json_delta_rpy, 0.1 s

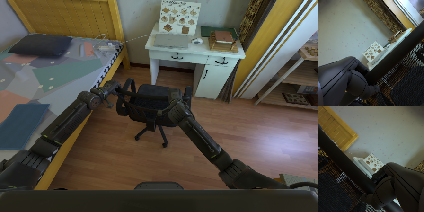R 561 -61 928, 51 0 -86, 86 5 51, 3, tips 14 17 104, 17 33 101, 4 32 99, -10 41 53, -19 35 43. L 613 222 924, 47 -20 -86, -79 34 -51, 2, tips 13 -25 104, 17 -39 103, 6 -39 104, -11 -39 102, -23 -72 92. Base. Head 0 54. Camera 121 2 1454, 58 0 -81, 0 -100 0

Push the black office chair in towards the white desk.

{"right": {"grip": 0.00, "index": {"index_x": 0.5, "index_y": 0.7, "index_z": 1.2}, "middle": {"middle_x": 0.0, "middle_y": 1.1, "middle_z": 1.4}}, "left": {"grip": 0.00}, "base": {"forward": 11.3, "left": -26.4, "turn_left": 0.5}}
